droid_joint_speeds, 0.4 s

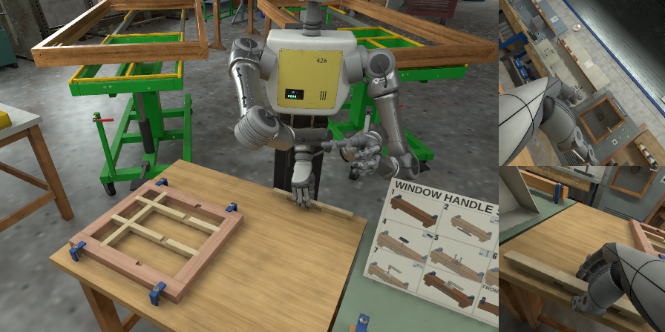R joints 80 5 -111 122 -147 101 -8, 336 39 21, 11 29 -95, 93 -36 0, 33, tips 15 26 134, 25 75 135, 7 75 135, -11 77 131. L joints 19 23 -31 127 -24 -37 136, 606 74 403, 50 -85 16, -84 -52 -14, 104, tips 9 10 133, 25 -112 135, 6 -113 135, -11 -113 131. Torso joints 728. Base. Camera 1316 -57 821, -82 -11 -56, -13 99 0

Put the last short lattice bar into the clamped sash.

[0.00, 0.00, 0.01, 0.00, 0.01, 0.00, 0.00, 0.98, 0.005, 0.034, 0.000, 0.002, -0.012, 0.000, 0.001, -0.013, 0.002, 0.000, 0.000, 0.000, 0.00, 0.00, 0.00, 0.00, 0.00, 0.00, 0.00, 0.00, 0.000, 0.000, 0.000, 0.000, 0.000, 0.000, 0.000, 0.000, 0.000, 0.000, 0.000, 0.000, 0.000, 0.000, 0.000, 0.000]
